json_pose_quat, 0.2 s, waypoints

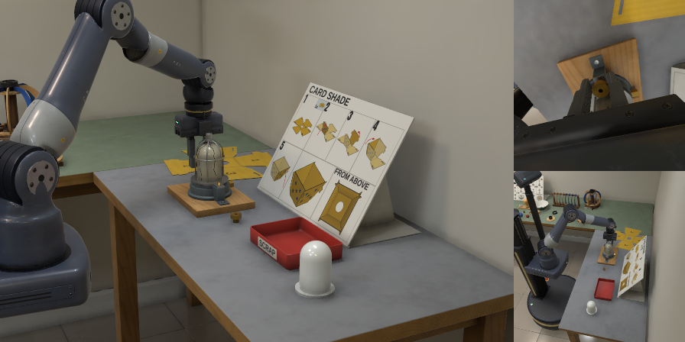R 504 293 80, -1 -1 -100, 100 8 -1, 27. Camera -25 -1437 632, 35 89 -30, 93 -37 0
{"arm": {"position": [0.504, 0.293, 0.080], "rotation": [0.001, -0.679, -0.734, 0.007], "gripper": 0.027}}

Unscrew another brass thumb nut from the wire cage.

{"arm": {"position": [0.507, 0.276, 0.081], "rotation": [0.000, -0.679, -0.734, 0.005], "gripper": 0.026}}
